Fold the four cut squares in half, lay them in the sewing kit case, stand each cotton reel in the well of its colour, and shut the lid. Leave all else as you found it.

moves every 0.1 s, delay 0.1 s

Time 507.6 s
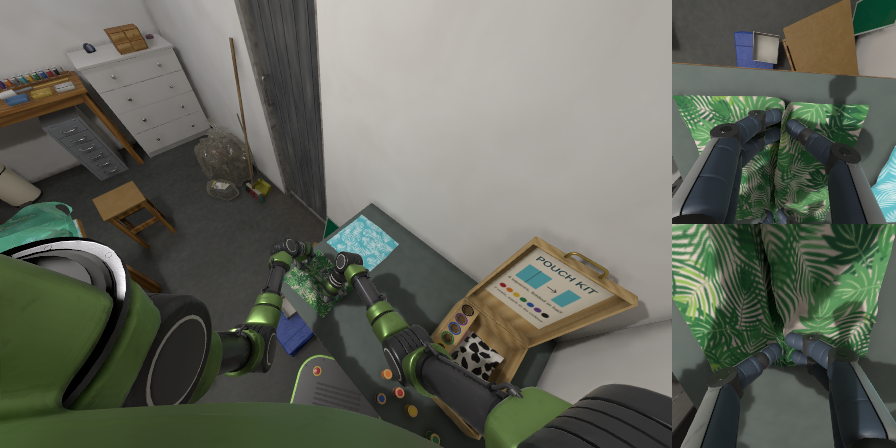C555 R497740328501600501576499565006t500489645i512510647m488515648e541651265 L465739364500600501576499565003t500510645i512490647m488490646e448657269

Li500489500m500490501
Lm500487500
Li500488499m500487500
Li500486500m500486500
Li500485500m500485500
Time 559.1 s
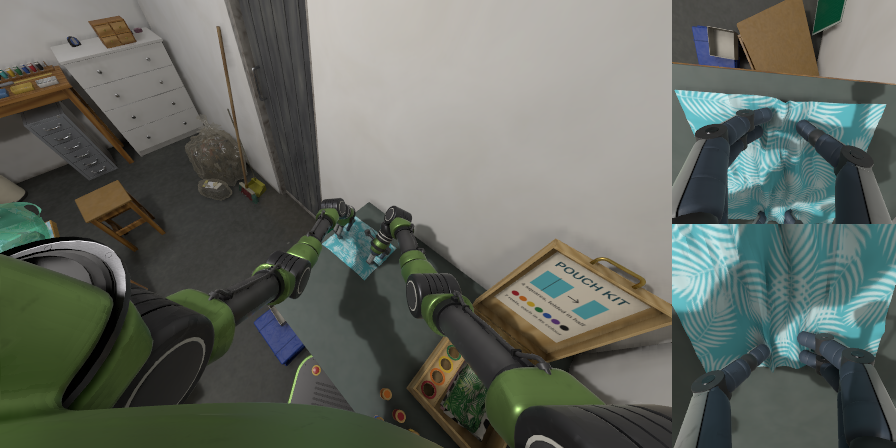C555 R542723363501600501573499568030t500476645i512523647m488523647e555635294 L509723397499600499574501568031t500522646i512479647m488469648e468639309

hold
hold
hold
hold
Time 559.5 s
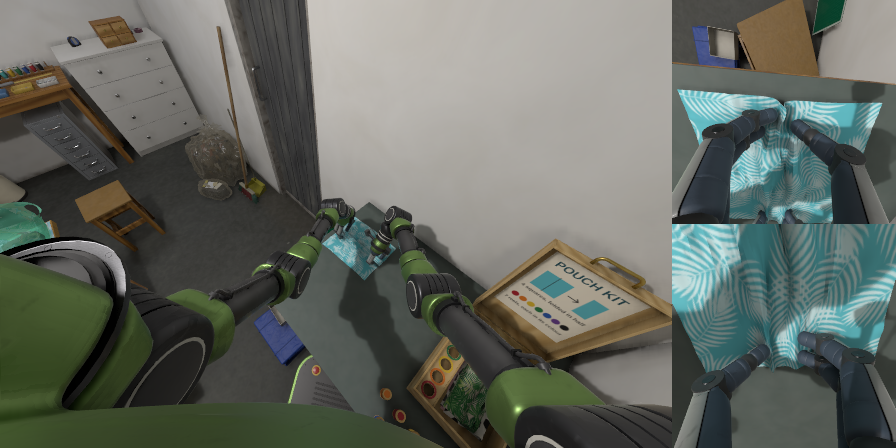C555 R542723363500600501573499568030t500476645i512523647m488522647e555635294 L509723397499600499574501568020t500516646i512485647m488472649e468639309

hold
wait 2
Rt500508500i500491500m500492500
hold
hold
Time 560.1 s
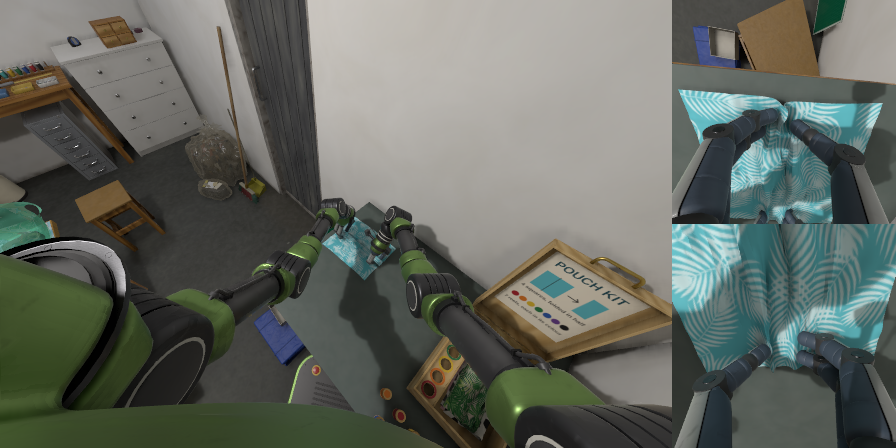C555 R542723363500600501573499568025t500478646i512523648m488519647e555635294 L509723397499600499574502568020t500515646i512485647m488472649e468639309

Rm500497500
hold
hold
hold
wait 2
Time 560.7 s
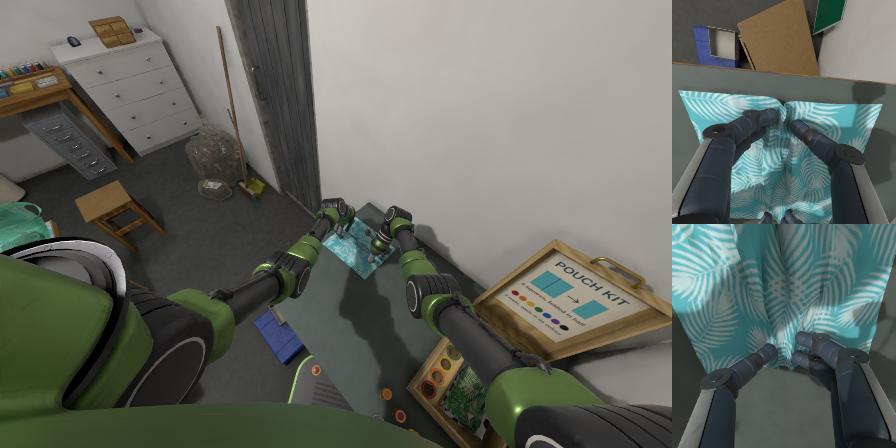C555 R542723363501600502574498568018t500483646i512520648m488516647e555635294 L509723397499600499574502568020t500515646i512485647m488473649e468639309

Lt500495500i500506500m500516498
hold
Lm500517498
Li500502500m500517497
Lm500517497
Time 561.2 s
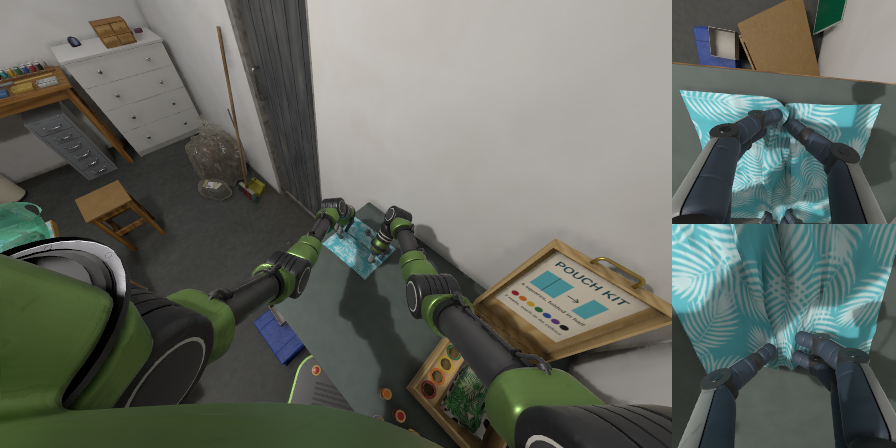C555 R542723363501600502574498568018t500483646i512521648m488516647e555635294 L509722397499600499574502568012t500511646i512490647m488474650e468639309

hold
hold
hold
hold
Rt500506500i500489499m500494500
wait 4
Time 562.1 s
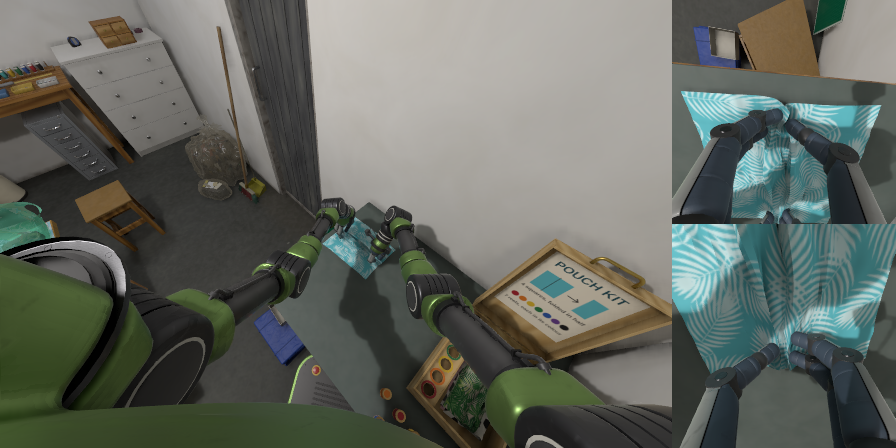C555 R542723363501600501573498568009t500487646i512515648m488512647e555635294 L509722397499600499574502568011t500511646i512490647m488475650e468639310

hold
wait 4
L501503499
hold
hold
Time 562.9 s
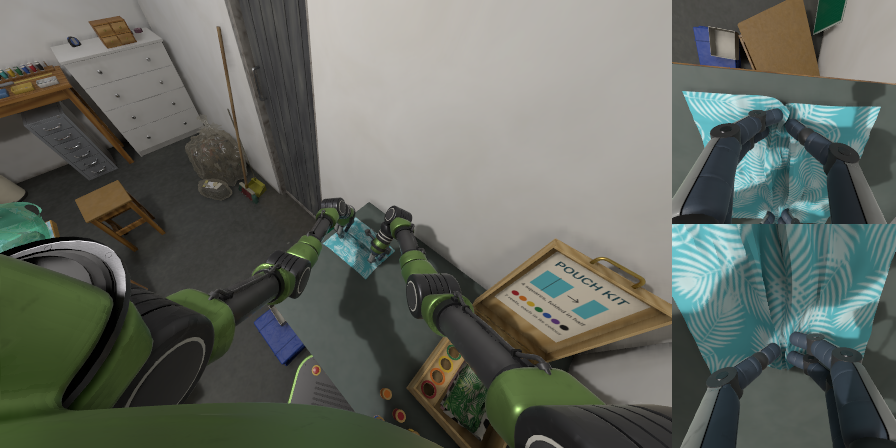C555 R542723363501600501573499568008t500488646i512515648m488510647e555635294 L509722397499600499574502568009t500511646i512490647m488478649e468639309

hold
Lm500508498
L500501499
hold
Lm500497499
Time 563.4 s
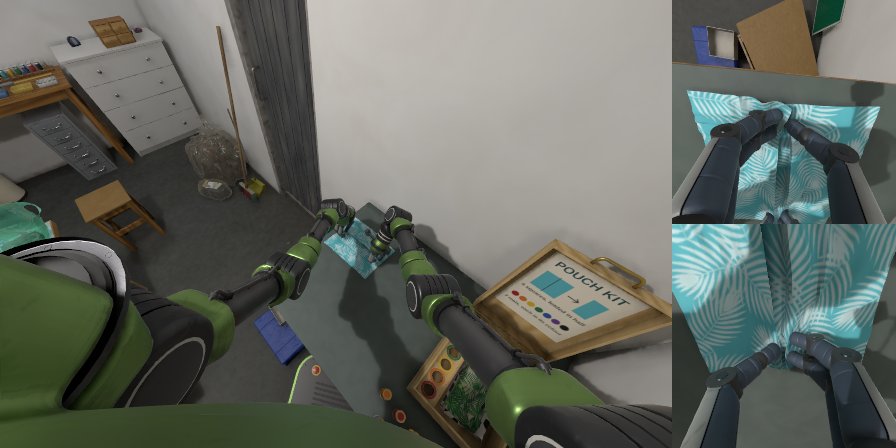C555 R542723363501600501573499568008t500488646i512514648m488510647e555635293 L509723397499600500574501568006t500511646i512491647m488485648e467640308

hold
hold
hold
hold
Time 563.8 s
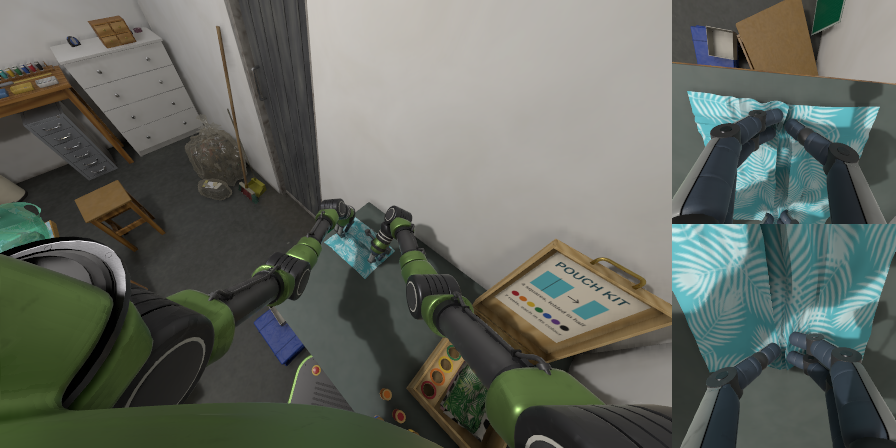C555 R542723363501600501573499568008t500487646i512514648m488510647e555636293 L509723397499600500573500568006t500510646i512490647m488483647e467640308

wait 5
Lm500508500
hold
hold
hold
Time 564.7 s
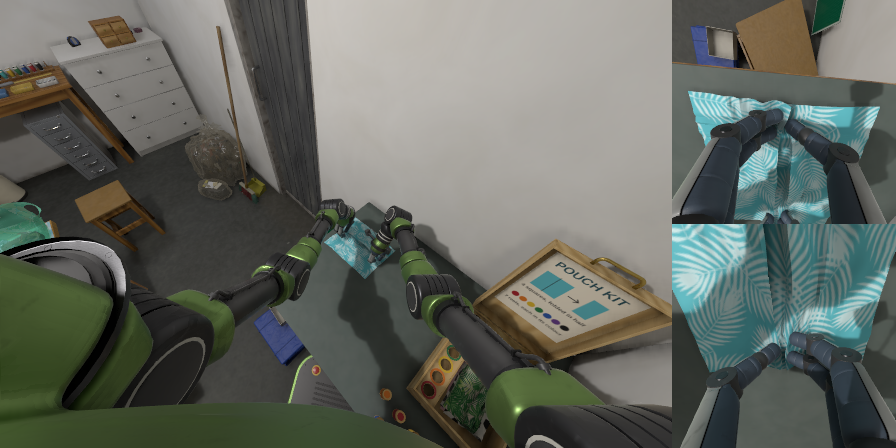C555 R542723363501600501573499568008t500488646i512514648m488510647e555636293 L509723397499600500574500568005t500510646i512491647m488486648e467640308

hold
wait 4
Lt500496498i500505497m500509496
hold
Li500504498m500507497
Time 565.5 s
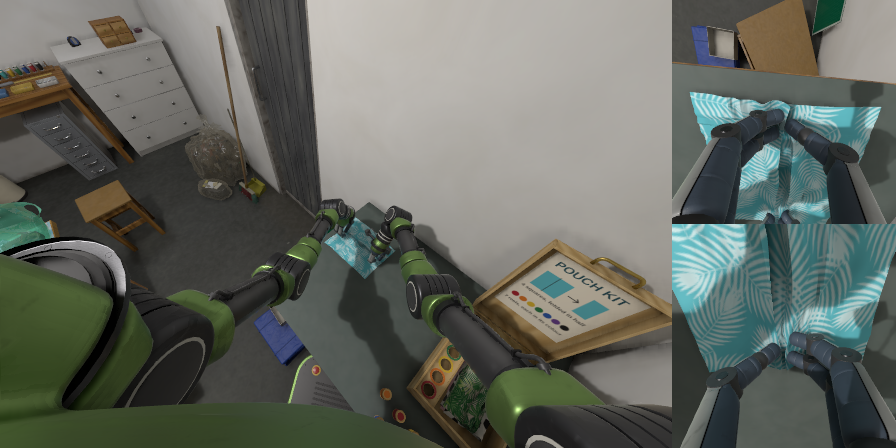C555 R542723363501600501573499568008t500488646i512514648m488510647e555636293 L509723397499600500574501568000t500509645i512493645m488491646e467640308

hold
hold
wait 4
Rt500506498i500490496m500494497
hold
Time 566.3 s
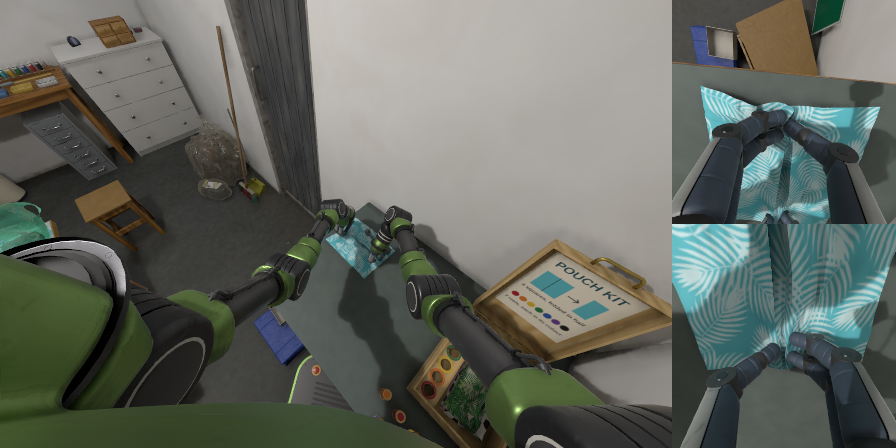C555 R542723362501600501573499568008t500487646i512514648m488510647e555636293 L509723397499600500573500568000t500508645i512494644m488493645e467640308

Ri500492497
hold
Rt500504499
hold
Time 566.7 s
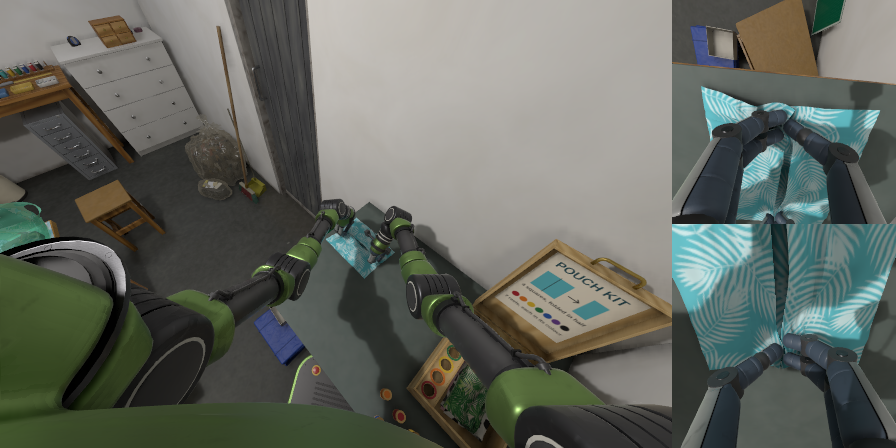C555 R542723362500600500573500568000t500490645i512507645m488506645e555635293 L509723397500600500573500568000t500508645i512495644m488493645e467640308

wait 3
L500499499
R501500499 L500498499
R500498499 L501496499
R500495499500500500500 L501494498
R500492499 L501491498
R500490499 L501489497
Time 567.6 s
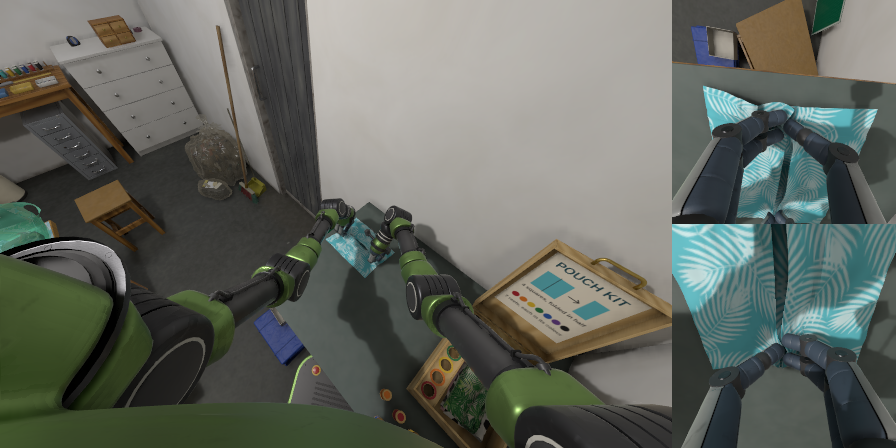C555 R542722362500600500573500568000t500492645i512506645m488505645e555636292 L509722396499600500574501568000t500508645i512495644m488494645e467640307

R499489499 L501488497
R499488499 L500489497
R499488499 L500490498
R499489499 L500490498
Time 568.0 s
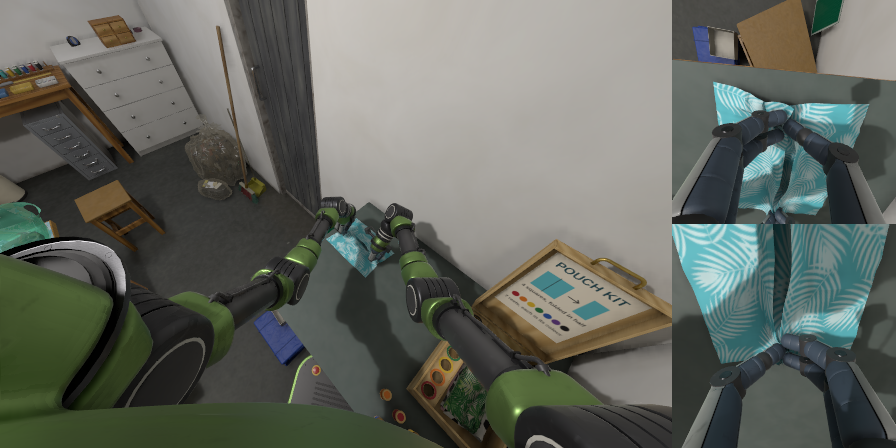C555 R541719362500600500573500568000t500493644i512506645m488505644e555637291 L509719396500600500574500568000t500508645i512495644m488494645e466642305

R500490499 L500491498
R500492499 L500492499
hold
L500496499
